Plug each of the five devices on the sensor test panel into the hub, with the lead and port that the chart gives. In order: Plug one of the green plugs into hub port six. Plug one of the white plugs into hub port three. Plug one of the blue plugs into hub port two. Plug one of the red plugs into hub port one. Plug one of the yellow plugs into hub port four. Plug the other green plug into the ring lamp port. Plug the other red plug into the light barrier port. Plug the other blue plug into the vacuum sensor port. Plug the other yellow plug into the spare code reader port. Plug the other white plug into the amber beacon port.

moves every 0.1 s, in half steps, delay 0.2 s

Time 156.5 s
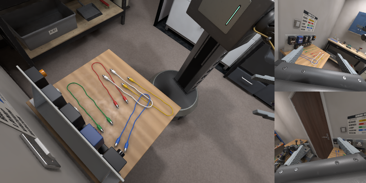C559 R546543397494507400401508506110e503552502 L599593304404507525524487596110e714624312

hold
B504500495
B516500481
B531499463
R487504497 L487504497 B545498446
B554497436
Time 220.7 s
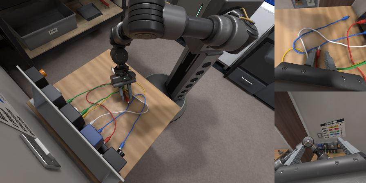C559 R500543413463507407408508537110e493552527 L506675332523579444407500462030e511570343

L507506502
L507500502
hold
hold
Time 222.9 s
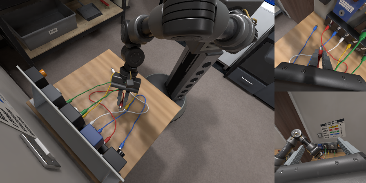C559 R500543414463507407408508537110e493552527 L497651310480583448407500536014e535548308

L463484423491536505500e588562396
L462492436495518503500e557554435
L464496452
L470500467498502501500
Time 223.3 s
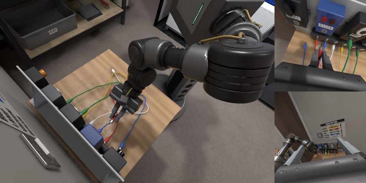C559 R501543413463507407408508537110e493552527 L491646294460580454424500565014e553558287

L483500482
hold
hold
hold
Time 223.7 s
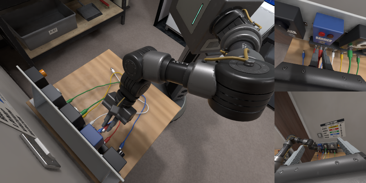C559 R500543413463507407408508537110e493552527 L486646287459579454425500567014e554560286

hold
L495500497
L492498494e504512493
L489498490e506518490
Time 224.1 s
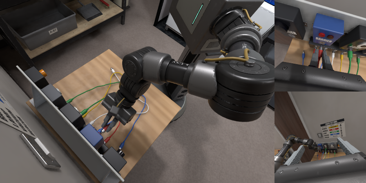C559 R500543413463507407408508537110e493552527 L486646287459579454425500567014e554560286

L488500487e506518490
L488500485
L486500485
L486500485
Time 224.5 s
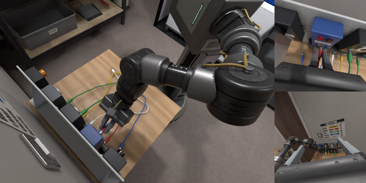C559 R501543413463507407408508537110e493552527 L484646285460580455425500567014e554563284

L486500485
hold
hold
L498500499
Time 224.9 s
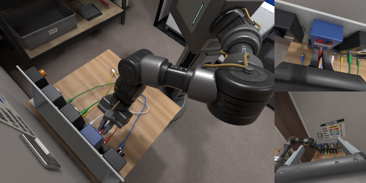C559 R501543414463507407408508537110e493552527 L482646284460580455425500567014e554564284

L503500503
hold
hold
hold
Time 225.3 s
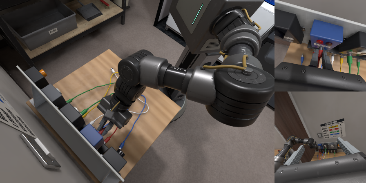C559 R500543413463507407408508537110e493552527 L482646284459579454425500566014e554563284

L503498503502500499520
hold
hold
hold
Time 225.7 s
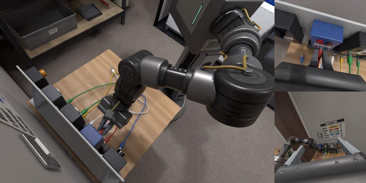C559 R500543413463507407408508537110e493552527 L483646284459579455425500567029e555563284

L502498501
L508486508
L520472513
L542464509498496501500
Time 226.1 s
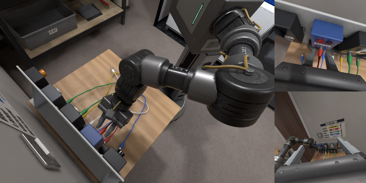C559 R500543413463507407408508537110e493552527 L483645285459579455425500567034e555563284

L561474496498492501500
L570510481498486501500
L565550472498482501500
L548578472498482501500e495536491
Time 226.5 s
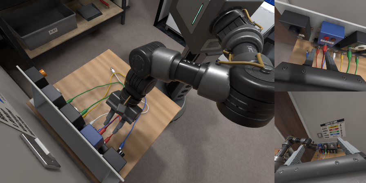C559 R501543414463507407408508537110e493552527 L494641285461579452422500563034e561561282

L534584480498482501500
L524580487496484501500
L519570493497488503500
L515558494499494502500
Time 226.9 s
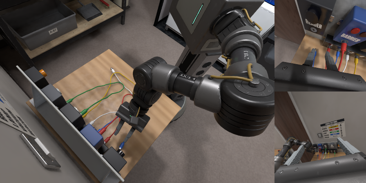C559 R500543413463507407408508537110e493552527 L501657281467578446415500553034e558568281

L512546492500496500500
L507528494500498500500
L502512499
hold
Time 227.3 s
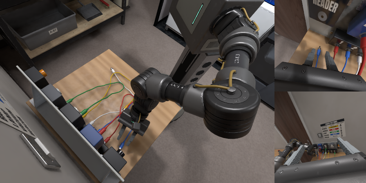C559 R500543413463507407408508537110e493552527 L504666279468577445413500550034e556575281

hold
hold
L498518494500500500496
L495534489
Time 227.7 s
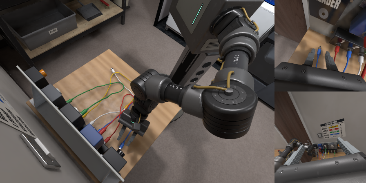C559 R500543414463507407408508537110e493552527 L504666280468577445413500550034e556575281

L492544488
L493540489500498500500e499538496
L494532493e503538495
L498524494e506534492
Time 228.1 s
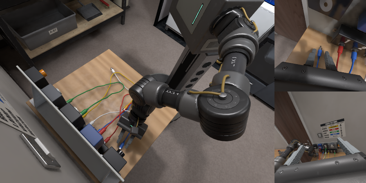C559 R500543413463507407408508537110e493552527 L502674278468577444413500550030e555580280

L499512498
hold
hold
L501498502500500500470
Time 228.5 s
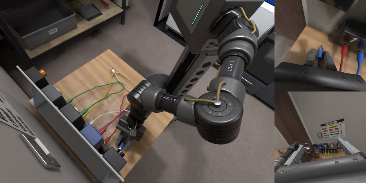C559 R500543413463507407408508537110e493552527 L502677277469577444413500549030e556585280

hold
L500500500
hold
hold
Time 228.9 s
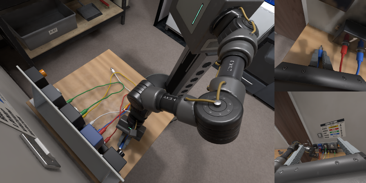C559 R500543413463507407408508537110e493552527 L502677277468577444413500549013e556585280

hold
L502478508
L504454515
L507426525500502500500
L508408531500504500500e495434512
L509394535498506501500e492400523
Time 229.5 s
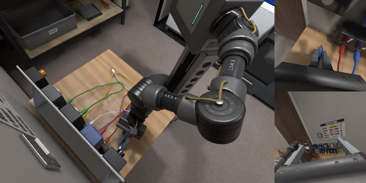C559 R500543413463507407408508537110e493552527 L503671279468577444413500549013e556580280

L510390537e492384531
L503390541499506498500e494380541
L492396548501506498500e491382552
L467416561499508498500e470398566
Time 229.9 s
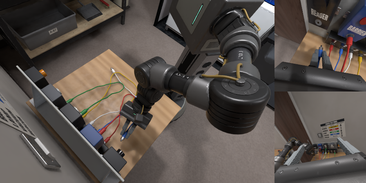C559 R500543413463507407408508537110e493552527 L504651286465576445415499553013e556560285

L443440573499508498500e449430574
L422468579499508498500e432464576
L412488580500508500500e429486573
L407500579501510502500e428500571
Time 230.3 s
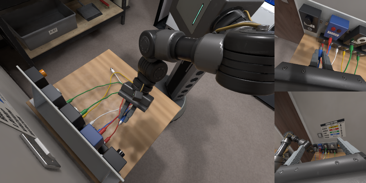C559 R501543413463507407408508537110e493552527 L497636298463577447418500557013e547545298

L407500577501510502500e432504572
L409500576500508500500
L409500578500508500500
L407502579501508502500
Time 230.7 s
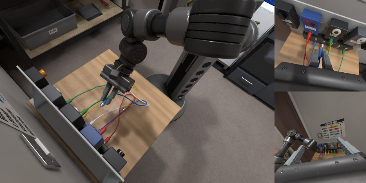C559 R500543413463507407408508537110e493551527 L479636313461577449421500562013e533546313

L408506573501508502500
L414518550501506502500
L424532525501506502500
L440542493
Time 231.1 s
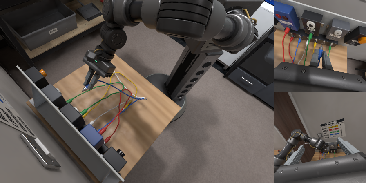C559 R500543414463507407408508537110e493551527 L461636328458577451424501566013e523550326

L455544473
L467532463
L475520467e497532482
L484508479e500520485
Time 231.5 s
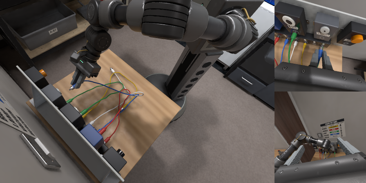C559 R500543413463507407408508537110e493552527 L449644326457577452426500567013e519559328

Le500512492
hold
hold
L502498499
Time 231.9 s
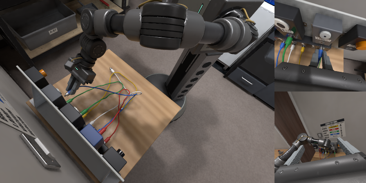C559 R500543413463507407408508537110e493552527 L447646323457576452426500567013e519562326

hold
hold
hold
hold
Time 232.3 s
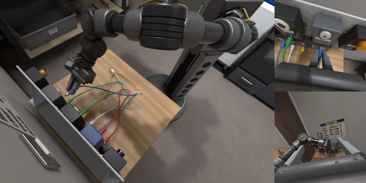C559 R500543413463507407408508537110e493552527 L447646323457576452426500567013e519562326

L497500495
L491500490
L488500487
L488500487e500512492
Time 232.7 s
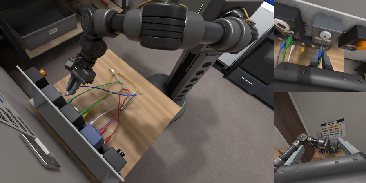C559 R500543414463507407408508537110e493552527 L446646322457576452426500567013e519562326

L488500485e499518488
L485500483e499520488
L486500485
L486500485
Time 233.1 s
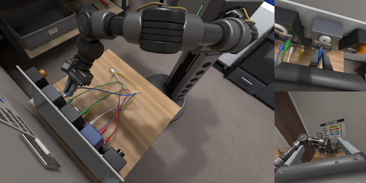C559 R501543414463507407408508537110e493552527 L444646320457577453426500567013e519564324

hold
L489500489
L498500499
L503500503
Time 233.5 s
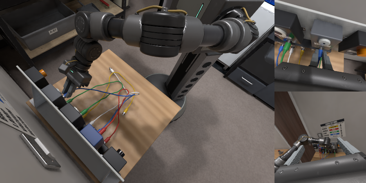C559 R501543414463507407408508537110e493552527 L443646319458577453426500567013e519565324

hold
L503498503
hold
hold
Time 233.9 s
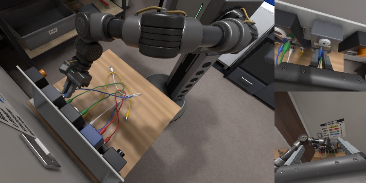C559 R500543413463507407408508537110e493552527 L443646319456576452426500567013e519565323

hold
L503498503499500498521
hold
hold
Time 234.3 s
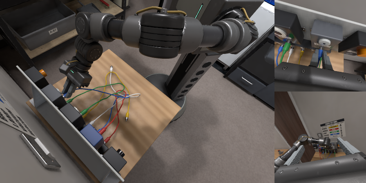C559 R500543413463507407408508537110e493552527 L443646319457576452426500567013e519565323

hold
hold
hold
L505492505
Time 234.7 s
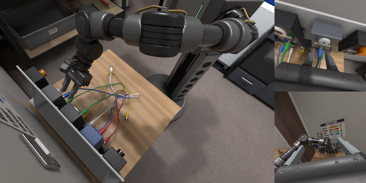C559 R500543414463507407408508537110e493552527 L444646320457577452426500567034e519565324

L516474514
L536456519500496500500
L561448519502492499500
L586456510502486499500e528434495
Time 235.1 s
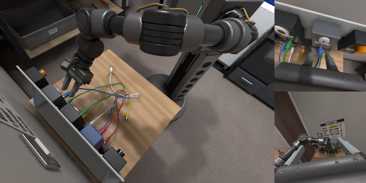C559 R500543413463507407408508537110e493552527 L447642322457577452426500567034e520561324

L603472499504480499500e532424502
L615488488503474497500e531434500
L621496480503472495500e531444498
L620500476503470495500e528446505
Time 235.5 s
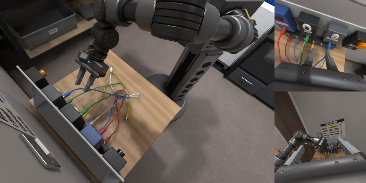C559 R500543414463507407407508537110e493552527 L465635323463577449418499558034e526549322

L621504473501468498500e527450507
L618516476501466498500e517474502
L612536478501466498500e501502496
L596560480501468496500
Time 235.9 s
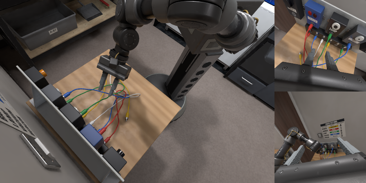C559 R500543413463507407407508537110e493552527 L488636318474578444408499540034e531540323

L572580485499472496500
L553590490499476498500
L535586493498482501500
L526574495498488501500
